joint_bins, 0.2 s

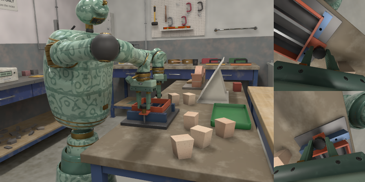R joints 106 30 -104 120 117 -93 39, 398 -91 94, 0 0 -100, -98 20 0, 34. L joints 85 44 -80 125 120 -118 -41, 400 159 92, 1 0 -100, -34 94 0, 34. Torso joints 278. Base. Camera 728 -1070 368, -34 92 -19, 94 34 -3

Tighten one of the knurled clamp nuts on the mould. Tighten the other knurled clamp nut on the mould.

138 126 117 128 127 142 204 66 116 126 141 128 131 114 53 66 128 128 128 128
